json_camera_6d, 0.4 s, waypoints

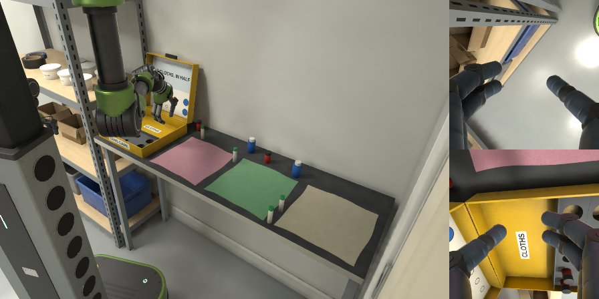R -248 -138 1289, -3 74 68, -61 53 -60, 39, tips 0 -29 146, 12 27 146, -12 27 146. L -695 -42 1211, 2 48 88, -7 88 -48, 50, tips 0 34 145, 12 -32 147, -12 -32 147. Base. Camera 718, 2 -84 -54
{"right": {"position": [-0.248, -0.138, 1.289], "rotation": [0.794, 0.426, -0.433, -0.607, 0.526, -0.596], "gripper": 0.039, "thumb": [0.000, -0.029, 0.146], "index": [0.012, 0.027, 0.146], "middle": [-0.012, 0.027, 0.146]}, "left": {"position": [-0.695, -0.042, 1.211], "rotation": [0.997, 0.053, -0.049, -0.070, 0.877, -0.475], "gripper": 0.050, "thumb": [0.000, 0.034, 0.145], "index": [0.012, -0.032, 0.147], "middle": [-0.012, -0.032, 0.147]}, "base": [0.000, 0.000, 0.000]}

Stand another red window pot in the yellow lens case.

{"right": {"position": [-0.173, -0.135, 1.297], "rotation": [0.804, 0.450, -0.389, -0.594, 0.581, -0.556], "gripper": 0.039, "thumb": [0.000, -0.029, 0.145], "index": [0.012, 0.027, 0.146], "middle": [-0.012, 0.027, 0.146]}, "left": {"position": [-0.695, -0.042, 1.211], "rotation": [0.997, 0.053, -0.048, -0.070, 0.877, -0.475], "gripper": 0.050, "thumb": [0.000, 0.034, 0.145], "index": [0.012, -0.033, 0.147], "middle": [-0.012, -0.033, 0.147]}, "base": [0.000, 0.000, 0.000]}
